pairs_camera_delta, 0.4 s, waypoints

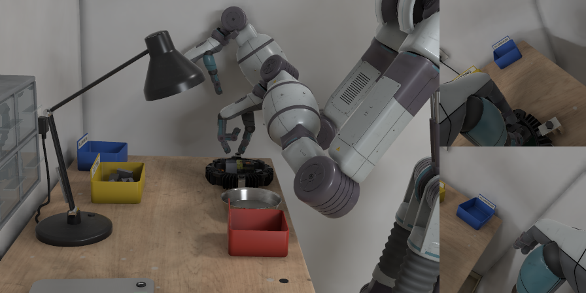R -75 -185 2020, -3 96 27, -100 -2 -2, 119, tips 21 -14 152, 30 130 154, 6 130 155. L 43 2 1816, -3 96 27, 100 3 2, 8, tips 21 -38 153, 23 -78 155, 9 -54 93. Base. Camera 567, 3 -96 -27

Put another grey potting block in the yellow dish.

R: position x=+0 y=+0 z=+0 | L: position x=+0 y=+21 z=+6 rotation rx=-0.2 ry=+0.6 rz=-0.3 grip=-1 thumb thumb_x=+0 thumb_y=+0 thumb_z=+0 index index_x=+0 index_y=+0 index_z=+0 middle middle_x=+0 middle_y=+0 middle_z=-1 | base forward=+0 left=+0 turn_left=+0.0
